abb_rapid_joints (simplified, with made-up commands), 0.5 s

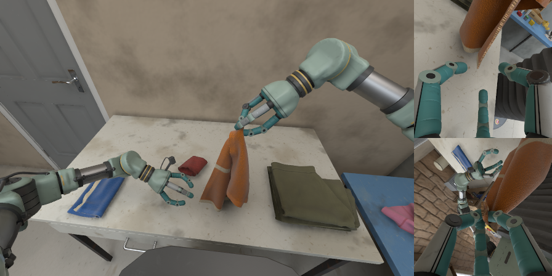R joints 88 37 -71 94 -81 89 1, 480 -43 1200, -20 72 -67, -89 -42 -19, 1, tips 0 -5 146, 4 11 147, -8 -1 146. L joints 54 49 -82 88 -63 59 -135, 446 119 893, -11 -86 -50, -51 -39 77, 60, tips 0 38 147, 33 -19 146, -33 -18 146. Torso joints 448. Base. Head 6 42. Camera 110 9 1490, 74 8 -67, 10 -99 0
T_ROB_R: MoveAbsJ [88.4,37.3,-71.0,93.7,-81.1,89.5,0.7], v10, fine, tool0;
T_ROB_R: g_MoveTo 1.2;
T_ROB_R: Set_thumb [0.0,-5.3,146.1];
T_ROB_R: Set_index [4.0,11.4,146.6];
T_ROB_R: Set_middle [-8.3,-1.5,146.2];
T_ROB_L: MoveAbsJ [53.6,48.6,-81.5,87.7,-63.3,59.4,-134.7], v10, fine, tool0;
T_ROB_L: g_MoveTo 59.7;
T_ROB_L: Set_thumb [0.0,37.7,146.6];
T_ROB_L: Set_index [33.1,-18.9,146.3];
T_ROB_L: Set_middle [-32.9,-18.5,146.4];
Set_torso [447.8];
Set_base [0.0,0.0,0.0];
Set_head [6.0,42.0];

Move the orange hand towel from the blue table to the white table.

T_ROB_R: MoveAbsJ [88.5,37.3,-71.0,93.7,-81.0,89.6,0.6], v10, fine, tool0;
T_ROB_R: g_MoveTo 37.0;
T_ROB_R: Set_thumb [0.0,20.8,127.6];
T_ROB_R: Set_index [-24.8,-14.2,117.3];
T_ROB_R: Set_middle [25.7,-14.5,116.7];
T_ROB_L: MoveAbsJ [52.6,44.1,-83.1,85.7,-65.5,56.3,-131.8], v80, fine, tool0;
T_ROB_L: Set_thumb [0.0,37.8,146.6];
T_ROB_L: Set_index [33.3,-19.0,146.2];
T_ROB_L: Set_middle [-33.1,-18.5,146.4];
Set_base [-0.1,0.0,0.0];
